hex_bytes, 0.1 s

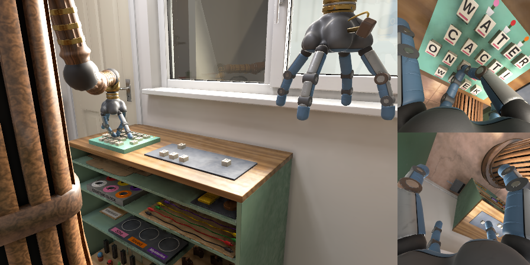R 274 100 576, 0 100 0, -69 0 73, 195, tips 0 -110 179, 109 0 179, 0 109 179, -109 0 179. L -424 365 1330, 0 100 0, 71 0 70, 0, tips 0 7 179, 139 0 164, -1 -9 179, -139 0 163. Base. Camera 419, 0 26 96, 100 1 0

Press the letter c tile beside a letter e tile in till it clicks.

7FA8068008008008000008008008008008008008008008008008008007978127C2800800800FFF800800800800800800800800800800800800800800800
